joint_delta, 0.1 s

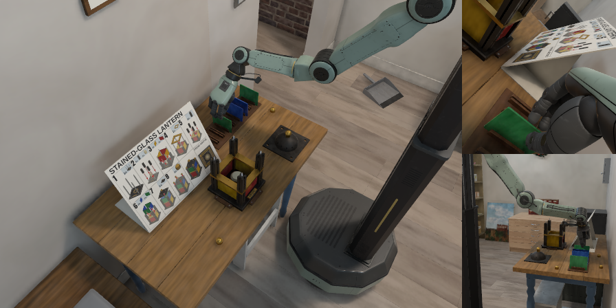R joints -6 30 53 40 -73 -93, 661 194 100, 14 4 -99, 3 100 5, 12, tips 20 41 149, 31 72 150, 8 72 150, -13 49 80. Torso joints 822. Base. Camera -16 1113 1285, 34 -51 -79, -82 -57 1

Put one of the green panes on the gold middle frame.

R498501471506523482501t500500500i500499499m501500500r500500500 B500500500
